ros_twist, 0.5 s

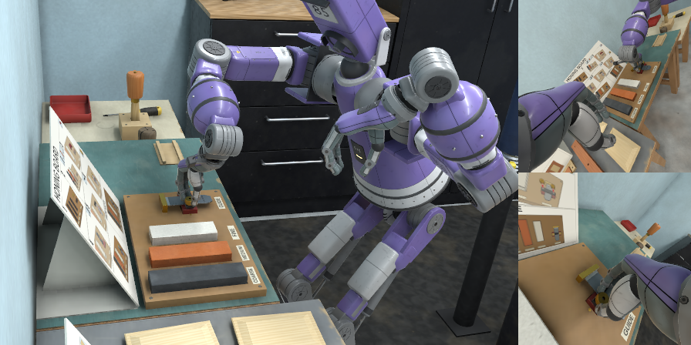R 507 -65 58, 0 0 -100, 8 -100 0, 18, tips 14 29 125, 24 62 125, 6 63 125, -10 42 57. L 421 382 340, 0 0 -100, -65 76 0, 30, tips 15 -24 124, 21 -69 126, 4 -69 125, -12 -70 122. Base. Camera 1142 1139 834, -51 -73 -45, -85 53 9

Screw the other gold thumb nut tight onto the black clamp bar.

right_twist: {linear: {x: -0.001, y: 0.000, z: 0.001}, angular: {x: -0.01, y: -0.01, z: -0.28}}
right_gripper: {position: 0.003}
right_thumb: {thumb_x: 0.000, thumb_y: 0.000, thumb_z: 0.000}
right_index: {index_x: 0.000, index_y: 0.000, index_z: 0.000}
right_middle: {middle_x: 0.001, middle_y: 0.002, middle_z: 0.002}
right_ring: {ring_x: 0.000, ring_y: 0.000, ring_z: 0.000}
left_twist: {linear: {x: 0.000, y: 0.000, z: 0.000}, angular: {x: 0.00, y: 0.00, z: 0.00}}
left_gripper: {position: 0.030}
left_thumb: {thumb_x: 0.000, thumb_y: 0.000, thumb_z: 0.000}
left_index: {index_x: 0.000, index_y: 0.000, index_z: 0.000}
left_middle: {middle_x: 0.000, middle_y: 0.000, middle_z: 0.000}
left_ring: {ring_x: 0.000, ring_y: 0.000, ring_z: 0.000}
cmd_vel: {linear: {x: 0.000, y: 0.000}, angular: {z: 0.000}}
